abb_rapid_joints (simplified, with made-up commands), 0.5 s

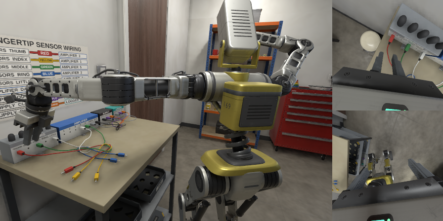R joints 151 47 -108 114 -42 101 -115, 290 -180 352, 0 0 -100, 0 -100 0, 110. L joints 86 130 -92 74 87 -66 17, 39 787 107, 11 35 -93, 95 -31 -1, 25. Torso joints 373. Base. Camera -596 425 388, 94 -20 -27, -20 -98 4
T_ROB_R: MoveAbsJ [151.2,47.4,-107.7,114.1,-41.7,100.6,-115.1], v10, fine, tool0;
T_ROB_R: g_MoveTo 110.0;
T_ROB_L: MoveAbsJ [86.2,129.9,-91.5,73.6,87.0,-66.0,17.2], v10, fine, tool0;
T_ROB_L: g_MoveTo 24.8;
Set_torso [373.0];
Set_base [0.0,0.0,0.0];

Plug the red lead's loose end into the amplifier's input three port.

T_ROB_R: MoveAbsJ [151.3,47.4,-107.7,114.0,-41.6,100.6,-115.1], v10, fine, tool0;
T_ROB_L: MoveAbsJ [79.4,140.5,-91.3,100.8,77.9,-75.1,74.8], v300, fine, tool0;
T_ROB_L: g_MoveTo 29.8;
Set_base [0.0,0.2,0.0];
